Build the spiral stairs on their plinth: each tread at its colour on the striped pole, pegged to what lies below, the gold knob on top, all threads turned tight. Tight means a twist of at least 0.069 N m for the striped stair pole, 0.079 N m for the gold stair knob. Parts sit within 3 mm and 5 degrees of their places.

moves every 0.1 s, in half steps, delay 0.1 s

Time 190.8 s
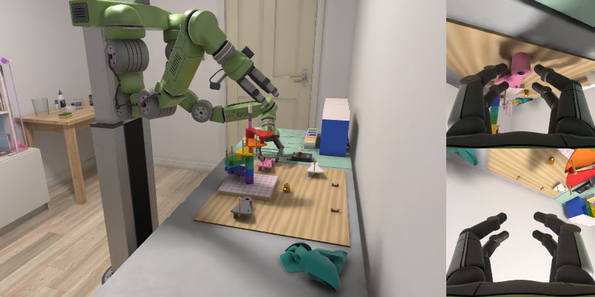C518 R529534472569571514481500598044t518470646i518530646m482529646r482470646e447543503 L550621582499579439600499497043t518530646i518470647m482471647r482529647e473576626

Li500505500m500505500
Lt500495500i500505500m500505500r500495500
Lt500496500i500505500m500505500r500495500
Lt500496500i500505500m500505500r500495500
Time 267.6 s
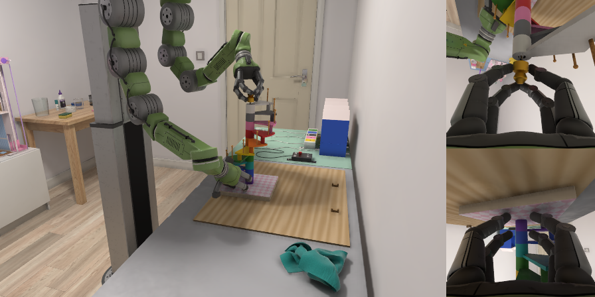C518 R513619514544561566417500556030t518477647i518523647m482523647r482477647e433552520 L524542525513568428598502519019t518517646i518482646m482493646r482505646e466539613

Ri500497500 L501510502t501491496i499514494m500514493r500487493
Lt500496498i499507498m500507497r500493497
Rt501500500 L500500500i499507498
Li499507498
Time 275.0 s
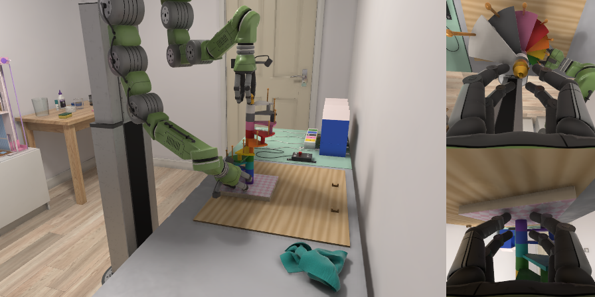C518 R513619514544561566417500556030t519477647i518523647m482523647r482477647e433551520 L518546530500600500472500404039t519527647i518472647m482478647r482521647e477508589

L499500494500454500500i500503500
L500500487500414500500
L501500484500394500500r500501500
L505500484500388500500
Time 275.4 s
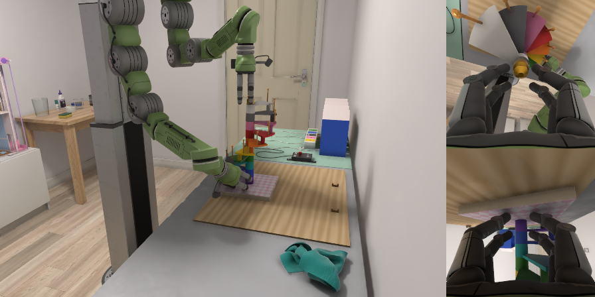C518 R513619514544561566417500556030t519477646i518523646m482523647r482477647e433551520 L518546528500600500515500401034t519525647i518475646m482475647r482524646e477504588

L509498487499388498500
Rt500500501 L512500487499390498500
L513500491500390500500e509490491
L515498495500388500500e513500489
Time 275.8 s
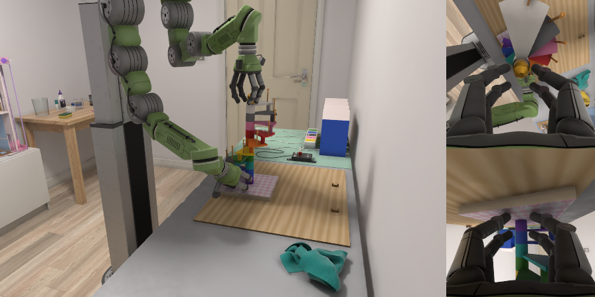C518 R513619514544561566417500556030t519477646i518523647m482523647r482477647e433551520 L520546525500600500584500445034t519525647i518475646m482475647r482525646e478499586

L516500496500388500500e510498493
L518500500499390498500e509496496
L518500505499390498500e508500498
L515500508500388500500e507504501
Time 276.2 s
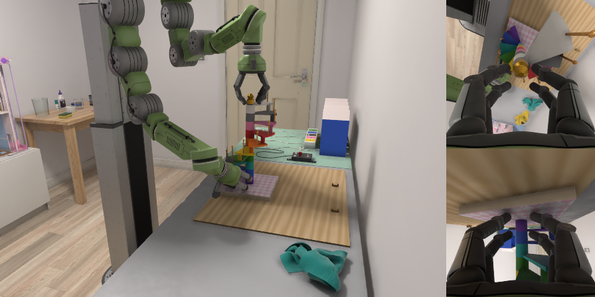C518 R513619514544561566417500556030t518477647i518523647m482523647r482477647e433552521 L524546524500600500597500525034t519525647i518475646m482475647r482525646e480499585

L513500512500388500500e506500504
L512500514500388500500e504500507
L508500516500390500500e502502508
L504500516500390500500e498504510
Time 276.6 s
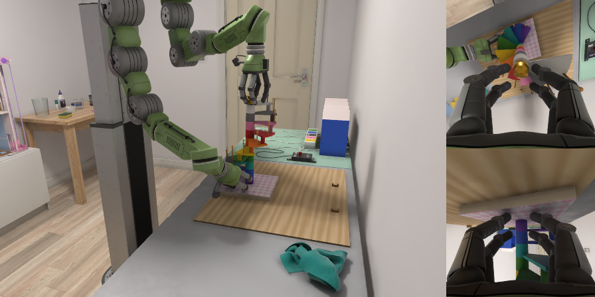C518 R513619514544561566417500556030t518477647i518523647m482523647r482477647e432552521 L527546527500600501545499589034t519525647i518475646m482475647r482525646e481499586

L502498517499388498500e496502511
L500498518499388498500e495504512
L495500518500390500500e495506512
L490500516500390500500e492508511
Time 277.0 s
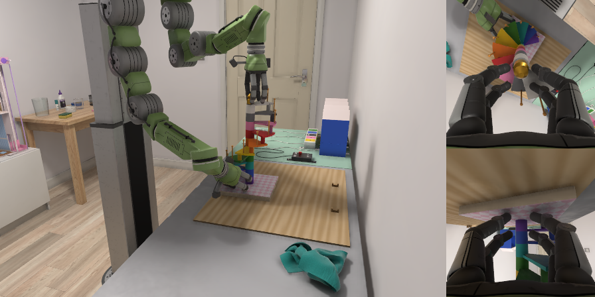C518 R513619514544561566417500556030t518477647i518523647m482523647r482477647e432552521 L527546530501600500464500593034t519525647i518475646m482475647r482525646e480500589

L489500514500388500500e490504512
L486500512500388500500e489504510
L484500508500390500500e490506507
L484500504500390500500e491506504
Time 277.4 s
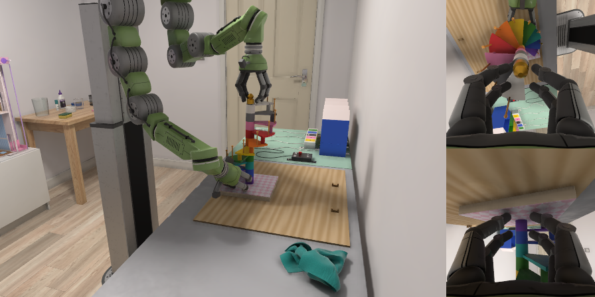C518 R513619514544561566417500556030t518477647i518523647m482523647r482477647e432552521 L524546533501600500407500536034t519525647i518475646m482475647r482525646e478502592

Re502496499 L483500502500388500500e492508502
L486498498500396500500e494506501
L489500496500436500500e496504500
L495502498500476500500
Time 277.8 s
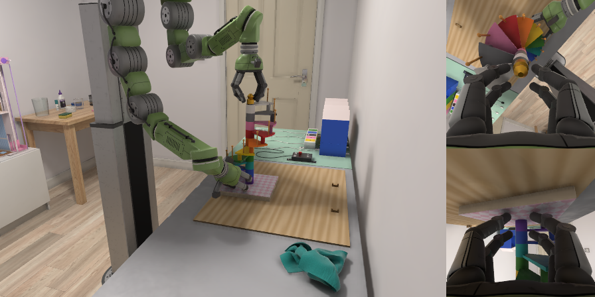C518 R513619514544561566417500556030t518477647i518523647m482523647r482477647e433551521 L521546533500600500408500462034t519525647i518475646m482475647r482525646e476503592

R497512504 L500500500
hold
R497510504
Ri500495500
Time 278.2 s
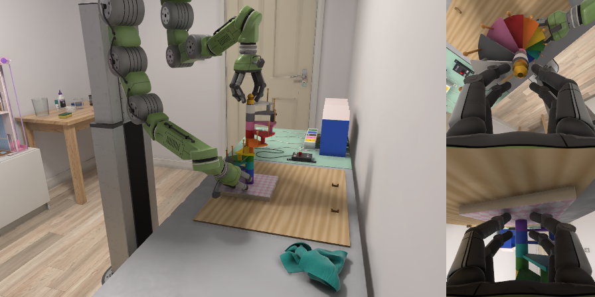C518 R513619514544561566417500556030t518477647i518523647m482523647r482477647e433552521 L521546533500600500410500457034t519525647i518475646m482475647r482525646e476503592

Lt500497500i500502500m500503500r500498500
Lt500494500i500505500m500505500r500496500
Lm500505500
Lt500494500i500505500m500505500r500496500
Lt500494500i500505500m500505500r500496500
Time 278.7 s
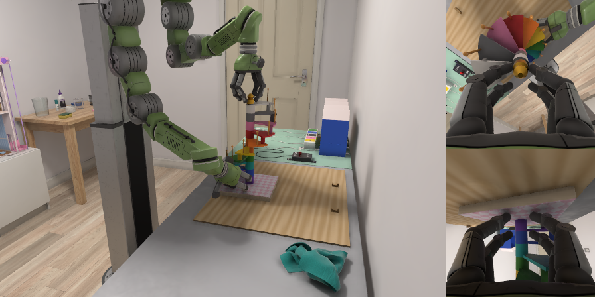C518 R513619514544561566417500556030t518477647i518523647m482523647r482477647e433552520 L521546533500600500410500457024t519519647i518479647m482480647r482521646e476503592

Lt499499500i500501500m500505500r500496500
Li500499500m500505500r500496500
L503500501m500505500r500496500
Lm500505499r500496500
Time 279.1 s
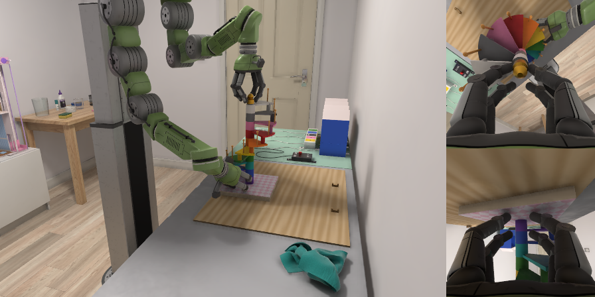C518 R513619514544561566417500556030t518477647i518523647m482523647r482477647e433552520 L521546533500600500409500458024t518519647i518479647m482486647r482517646e476503592

Ri500496499 Li500501500m500505500r500496501
Lm500505500r500496500
Lm500504500r500495500
Rt501499500 Lm500505500r500494500
